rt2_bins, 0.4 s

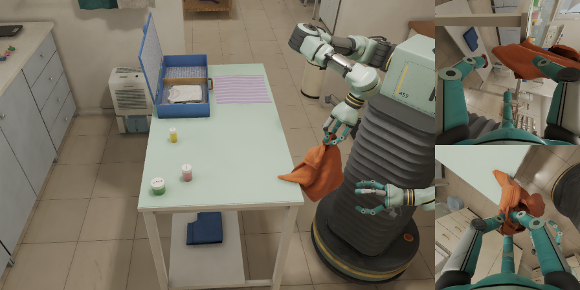R 459 -111 1040, 36 -13 -93, -72 59 -36, 3, tips 0 -7 147, 11 5 148, -6 6 148. L 399 38 824, 50 -82 -27, 55 7 83, 90, tips 0 55 147, 45 -26 147, -45 -26 146. Base. Camera 1381 354 1855, -49 -57 -66, -76 65 -1

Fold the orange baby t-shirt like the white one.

0 128 128 128 128 128 128 175 128 128 128 128 128 128 128 128 128 122 107 108 132 130 149 103 128 127 128 127 129 128 129 129 128 128 128 128
